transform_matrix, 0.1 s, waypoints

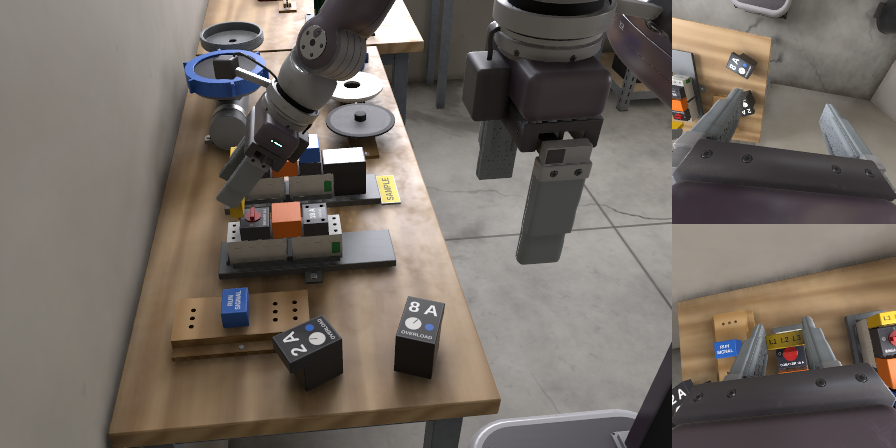R 614 -116 134, 61 1 -79, 0 -100 -1, 44. L 363 198 314, 0 0 -100, 0 100 0, 94. Base. Camera 522 557 590, -5 -78 -62, -100 8 -3
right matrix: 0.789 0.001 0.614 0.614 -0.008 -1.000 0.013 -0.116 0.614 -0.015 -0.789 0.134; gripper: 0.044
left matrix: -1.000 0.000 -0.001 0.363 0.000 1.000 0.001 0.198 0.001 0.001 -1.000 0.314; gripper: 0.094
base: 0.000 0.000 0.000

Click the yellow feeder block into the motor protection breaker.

right matrix: 0.790 -0.008 0.613 0.624 -0.019 -1.000 0.012 -0.116 0.613 -0.021 -0.790 0.116; gripper: 0.034
